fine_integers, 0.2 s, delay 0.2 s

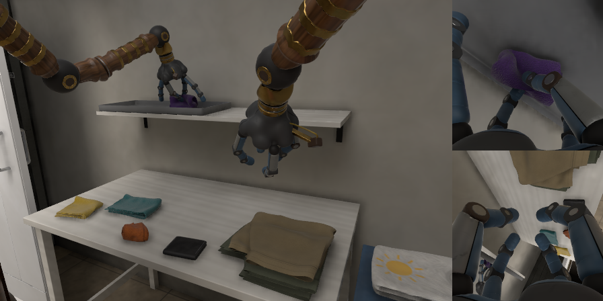R 481 -366 329, 54 30 -79, -55 83 -6, 46, tips 0 -33 179, 33 0 179, 0 33 179, -33 0 179. L 918 194 433, 41 -1 -91, -91 1 -41, 7, tips 0 0 176, 116 0 177, -7 -27 176, -116 0 177. Base. Camera -216 -629 545, 85 45 -25, 46 -89 -3
48079,-36574,32934,-7422,23710,1799,4580,0,-3278,17860,3253,-24,17870,-20,3262,17866,-3288,-23,17866,91814,19412,43341,-19823,20056,-4335,736,0,44,17641,11586,31,17697,-691,-2652,17640,-11553,-6,17728,0,0,0

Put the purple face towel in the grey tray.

48087,-36568,32930,-7422,23710,1803,4591,0,-3286,17860,3240,-49,17844,-15,3301,17898,-3345,-22,17889,91394,19484,42513,-20196,20444,-3711,0,0,-1000,16955,11655,29,17625,12,-1054,16871,-11546,-6,17734,5,-15,-2
